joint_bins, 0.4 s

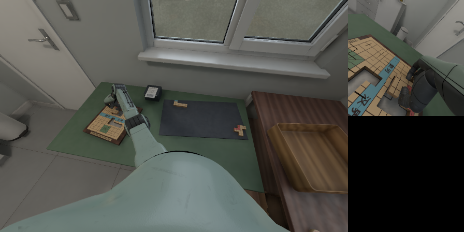R joints -39 52 39 26 -63 -46, 620 554 45, 0 1 -100, 19 98 1, 11, tips 23 35 129, 24 76 131, 8 53 77, -13 51 67. Torso joints 544. Base. Camera 102 10 780, 57 7 -82, 13 -99 0

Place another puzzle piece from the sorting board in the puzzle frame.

128 129 123 128 131 127 0 128 128 128 128 128 128 128 128 128 128 128 128 128 128 128 128
